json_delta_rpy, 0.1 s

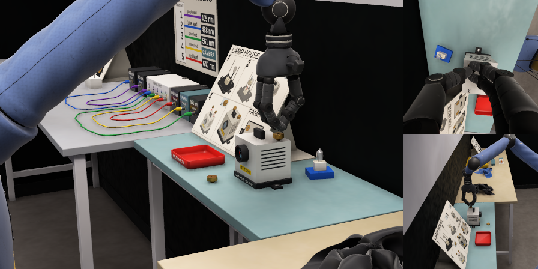R 805 11 150, 1 0 -100, -99 -13 -1, 0, tips 0 -8 175, 15 6 177, -15 5 178. Base. Camera 170 -1401 525, 29 92 -25, 95 -31 -3

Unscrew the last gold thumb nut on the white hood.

{"arm": {"position": {"x": -0.3, "y": -0.3, "z": 0.3}, "rotation": {"roll": 0.4, "pitch": 0.4, "yaw": -10.3}, "thumb": {"thumb_x": 0.0, "thumb_y": 1.2, "thumb_z": -0.9}, "index": {"index_x": 0.0, "index_y": -1.1, "index_z": -0.8}}}
